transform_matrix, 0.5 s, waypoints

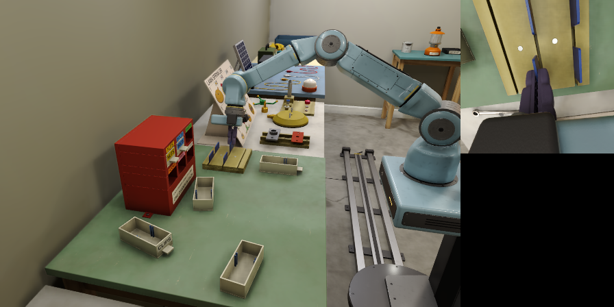R 706 28 61, 0 37 -93, 100 0 1, 1. Base. Camera 449 1073 552, 22 -87 -45, -97 -24 -1
matrix: -0.002 1.000 0.005 0.706 0.927 0.000 0.374 0.028 0.374 0.005 -0.927 0.061; gripper: 0.001
base: 0.000 0.000 0.000

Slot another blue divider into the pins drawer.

matrix: -0.006 1.000 0.003 0.608 0.927 0.005 0.374 0.057 0.374 0.005 -0.927 0.087; gripper: 0.000
